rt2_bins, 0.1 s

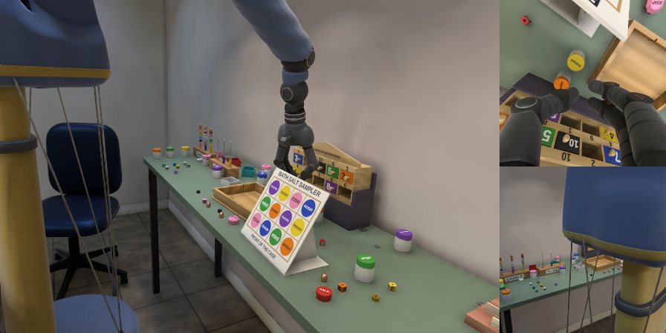R 482 -728 149, 22 4 -97, -19 98 0, 12, tips 0 -17 175, 15 18 177, -15 18 177. Base. Camera -338 -1343 442, 68 68 -26, 72 -70 4

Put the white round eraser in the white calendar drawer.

0 129 146 127 127 130 153 237 128 128 128 128 128 128 128 128 128 128 128 128
